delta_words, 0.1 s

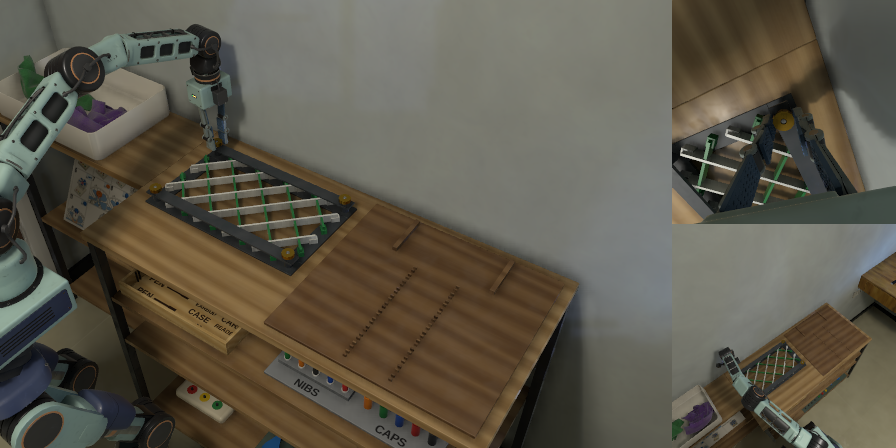R -315 1089 1526, 1 100 0, 68 0 74, 28. Base. Camera 1147, 0 67 74, 100 0 0

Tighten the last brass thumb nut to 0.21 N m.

R left 4 away 1 cw 9 tipleft 1 close 28 B500500500
